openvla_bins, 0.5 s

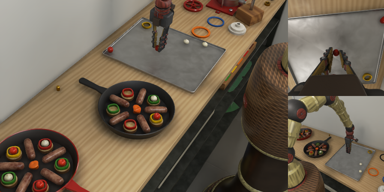R 64 -232 1948, -7 73 68, -84 -41 36, 24. Base. Camera 1226, 7 -73 -68

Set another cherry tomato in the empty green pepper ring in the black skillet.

96 159 56 128 128 128 39 128 128 128
